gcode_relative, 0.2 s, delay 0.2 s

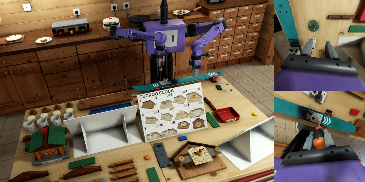R 365 -83 229, 3 0 -100, 61 -79 2, 33. L 526 139 211, -1 0 -100, 100 0 -1, 42. Base. Camera 1932 -328 1078, -82 2 -57, 7 100 -6

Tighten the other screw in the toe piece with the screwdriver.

T1 G91 G1 X-0.1 Y0.9 Z-0.1 A0.1 B-0.3 C-25.8 S0.4
